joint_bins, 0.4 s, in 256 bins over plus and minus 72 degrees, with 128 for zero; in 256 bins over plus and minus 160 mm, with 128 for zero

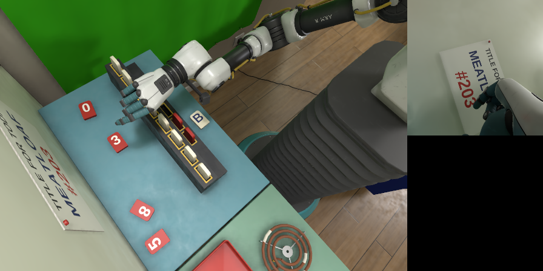R joints 3 38 103 26 -14 -22, 579 -410 196, 81 -28 -52, 58 52 63, 28, tips 15 17 124, 15 77 125, 6 43 74, -10 40 66, -21 39 60. Torso joints 354. Base. Camera 651 -125 738, -32 -22 -92, -76 64 11

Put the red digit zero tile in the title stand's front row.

128 128 128 129 129 128 77 128 128 128 128 128 128 128 128 128 128 128 128 128 128 128 128 128 93 128
